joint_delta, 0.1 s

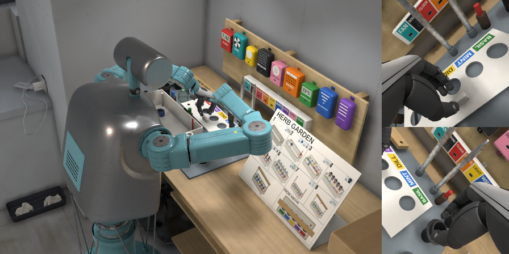R joints 114 29 -92 113 62 -77 74, 541 -45 112, 0 0 -100, 97 26 0, 15, tips 15 26 124, 15 68 126, 7 44 73. L joints 93 47 -77 126 49 -89 76, 523 162 67, 0 0 -100, -100 0 0, 21, tips 15 -29 124, 24 -65 125, 7 -65 125. Torso joints 173. Base. Camera -426 -1315 1193, 42 71 -57, 86 -50 1

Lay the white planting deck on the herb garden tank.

R479522491471487534460501t500500500i500499500m500500500 L500502500502501501499501t500500500i500501500m500500500 B500500500
